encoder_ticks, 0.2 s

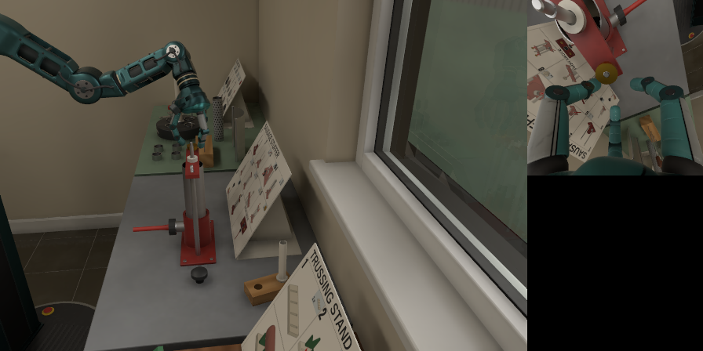R joints -14 45 69 -34 -91 -128, 637 79 290, 0 0 -100, -70 72 0, 51, tips 0 -33 153, 30 17 153, -29 17 153. Torso joints 845. Base. Camera 962 -1067 766, -9 89 -45, 99 11 1
1886,2565,2837,1662,1007,589,51,0,-33,153,30,17,153,-29,17,153,845,0,0,2048

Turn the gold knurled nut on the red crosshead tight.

1905,2540,2889,1668,997,562,51,0,-34,153,29,17,153,-29,17,153,845,0,0,2048
